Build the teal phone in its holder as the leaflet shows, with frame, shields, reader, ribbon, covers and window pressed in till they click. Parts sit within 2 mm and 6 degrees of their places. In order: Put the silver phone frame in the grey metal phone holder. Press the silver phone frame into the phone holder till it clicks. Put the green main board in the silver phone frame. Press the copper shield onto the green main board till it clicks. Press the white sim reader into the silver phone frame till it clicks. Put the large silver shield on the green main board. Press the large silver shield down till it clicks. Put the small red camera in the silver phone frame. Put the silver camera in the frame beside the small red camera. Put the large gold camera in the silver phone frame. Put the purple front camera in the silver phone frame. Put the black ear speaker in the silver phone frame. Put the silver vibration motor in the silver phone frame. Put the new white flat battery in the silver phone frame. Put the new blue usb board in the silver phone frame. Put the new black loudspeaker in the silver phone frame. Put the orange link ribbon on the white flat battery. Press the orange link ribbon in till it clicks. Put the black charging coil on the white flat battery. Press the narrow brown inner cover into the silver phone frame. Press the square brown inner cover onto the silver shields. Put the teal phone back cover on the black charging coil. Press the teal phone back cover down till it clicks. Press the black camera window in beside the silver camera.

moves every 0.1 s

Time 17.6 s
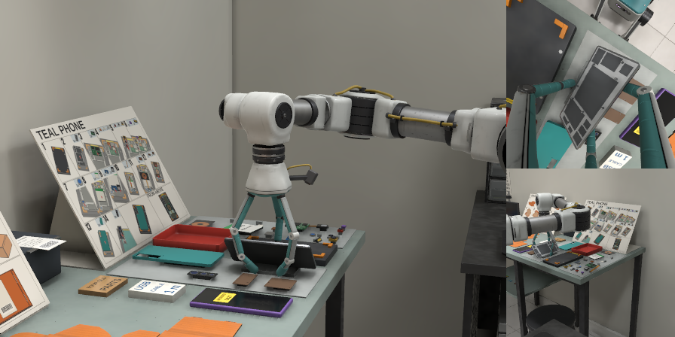C511 R510614606501600500467500405050t500459698i524514697m479514696e562550677

Ri481489495m518488495
R500501498t500523496i493489498m508488497
Rt500517498i504492501m498491500
R500499499500500500500t500511499i505497501m496496501
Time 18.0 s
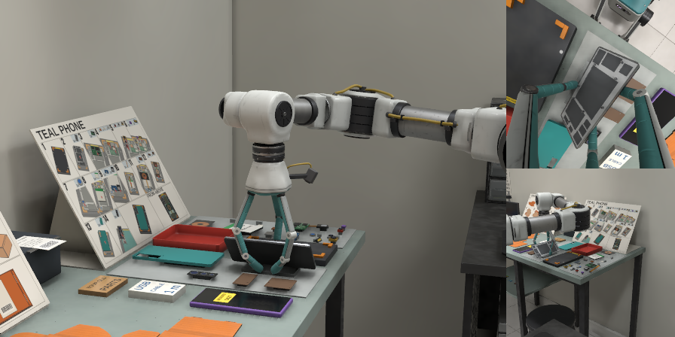C511 R510613606501600500467501405037t500465698i514514696m487514696e562550677

Rt500509499i504497500m497495500
Rt500510499i502496500m498495500
Rt500511499i499495499m500494499
R501499499500500500500t500512499i497494499m502493499
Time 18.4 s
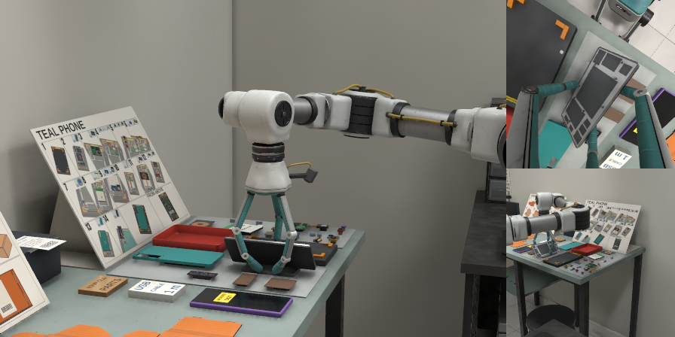C511 R510613606501600501468501405039t500465698i517514697m486514696e562549677

Rt500513498i496493498m503492498
Rt500514497i494492497m505491497
Rt500515497i493491497m506490497
Rm506491497
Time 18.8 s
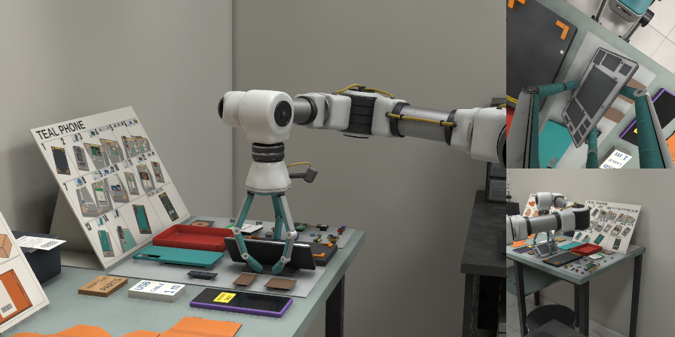C511 R510613606501600501468501405039t500465698i517514697m486515696e562549677

Rt500503500i505498501m494498501
Rt500483501i526510503m472510503
Rt500471501i539517503m459518503
Rt500468500i534518501m464518501
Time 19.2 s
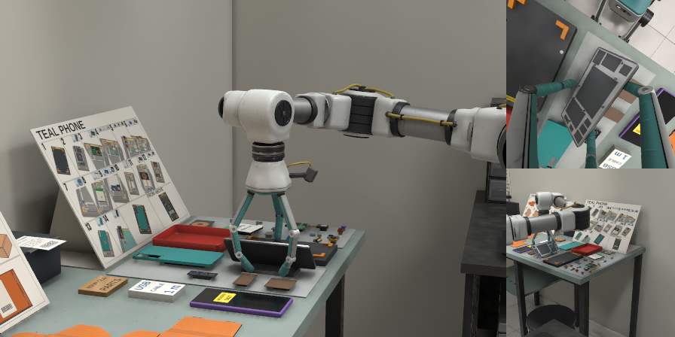C511 R510613606501600501468501405080t500450700i539523700m462523700e562549677

hold
Rt500496500i505503499m494502500
Rm499500500
Rt500502501
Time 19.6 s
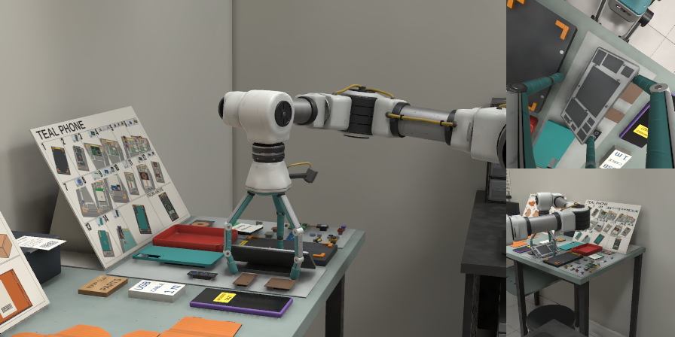C511 R510613606501600500468501405118t500434699i556533699m443533699e562549677

R500497498
R500494498499500501500
R500489498
R501486498
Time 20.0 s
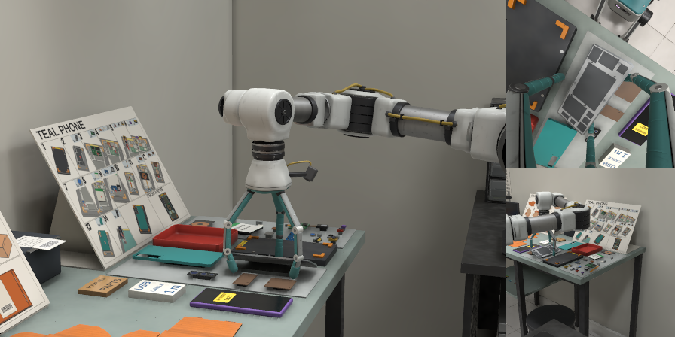C511 R510612606501600500468500405117t500435700i556533699m444533699e562549677

R501485499
R501487498
hold
R500495499
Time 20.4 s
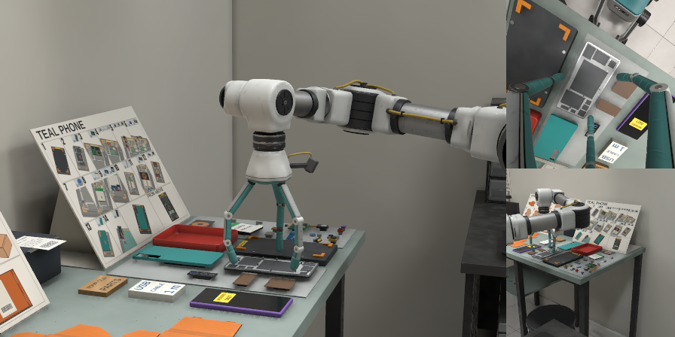C511 R510608606501600499468500405117t500435700i556533699m444533699e562547677

hold
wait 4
R501499498
R501499498500499500500
hold
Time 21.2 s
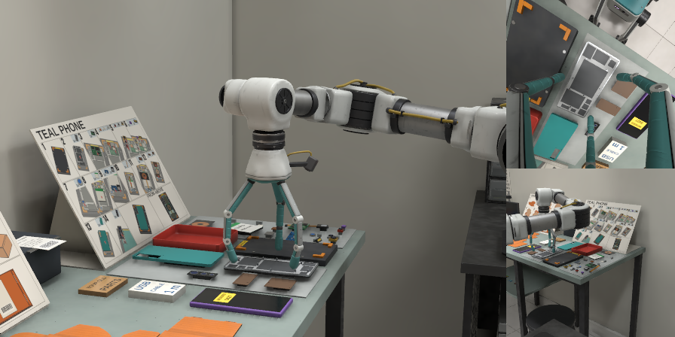C511 R510608606501600499468500405117t500435700i556533699m444533699e562547677

hold
hold
R501500498
R501501498500499501500
R502505498
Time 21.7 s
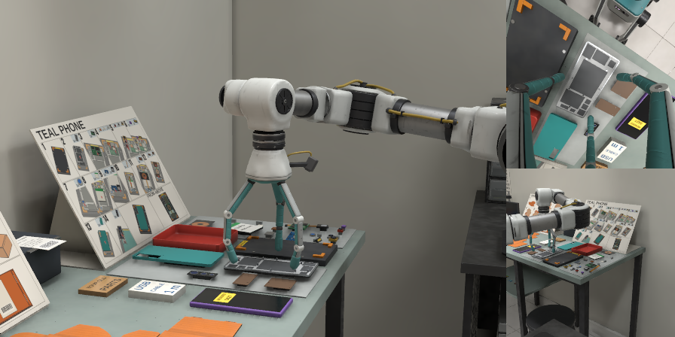C511 R510608606500600499469499405117t500435700i556533699m444533699e562547677

R502509499
R501512499
R501513499
R501511499
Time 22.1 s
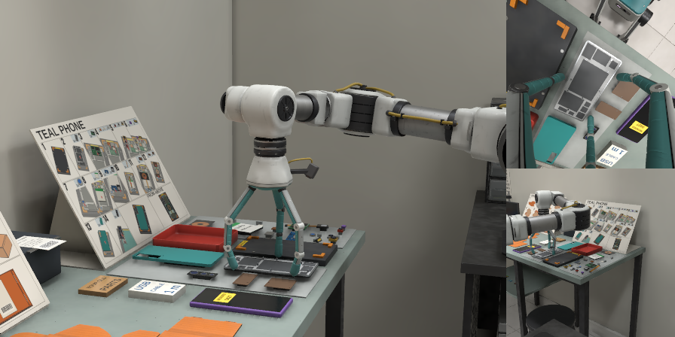C511 R510611606500600499469499405117t500435700i556533699m444533699e562549677

R501509499
hold
R501502499501500500500
hold
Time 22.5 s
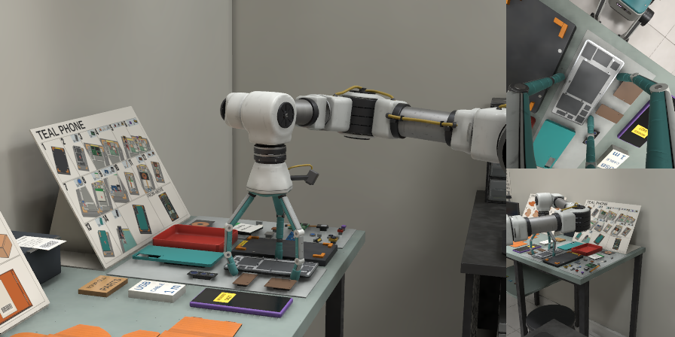C511 R510614606500600499469499405117t500435700i556533699m444533699e562550678

Rt500502500i497498500m503498500
Rt500504500i495497500m505497500
R500499499t500504500
Rt500504500i495497500m505497500
